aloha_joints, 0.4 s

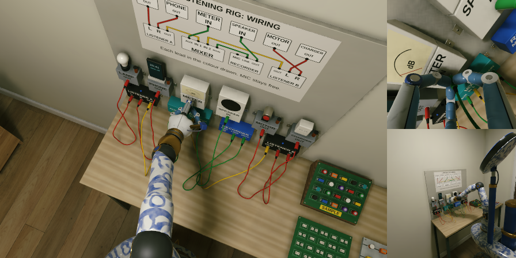R joints 13 16 30 115 46 -24 135, 670 98 242, 92 3 -40, -40 -1 -92, 7, tips 0 -9 129, 12 4 131, -12 5 131. Torso joints 461. Base. Camera 199 -93 1282, 35 13 -93, 38 -92 1
[0.222, 0.278, 0.524, 2.012, 0.796, -0.411, 2.360, 0.05, 0.000, -0.009, 0.129, 0.012, 0.004, 0.131, -0.012, 0.005, 0.131, 0.461, 0.000, 0.000, 0.000]

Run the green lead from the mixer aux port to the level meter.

[0.260, 0.309, 0.578, 2.057, 0.642, -0.535, 2.505, 0.00, 0.000, -0.008, 0.129, -0.001, 0.001, 0.122, 0.001, 0.002, 0.123, 0.461, 0.000, 0.000, 0.000]
